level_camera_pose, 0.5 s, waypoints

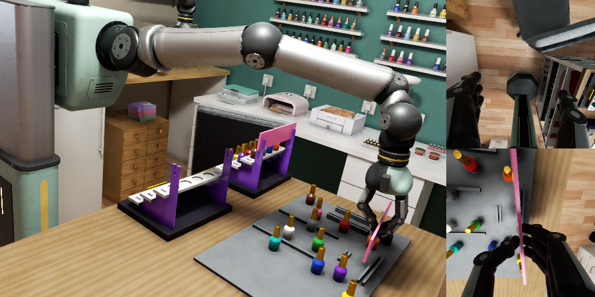R 400 404 745, 8 100 -4, 85 -9 -53, 0, tips 0 -8 144, 23 8 146, 0 8 146, -23 8 146. L -140 239 1639, 0 100 0, 79 0 -61, 126, tips 0 76 145, 23 -74 147, 0 -74 147, -23 -74 147. Base. Camera 1397, 5 34 94, 99 -14 0
R600601436508600496585491447000t500500500i500500500m500500500r500500500 L465560660500600500579500439126t500500500i500500500m500500500r500500500 B500500500

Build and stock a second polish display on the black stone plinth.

R592591445508600501599492509000t500529480i500483492m500485493r500484493
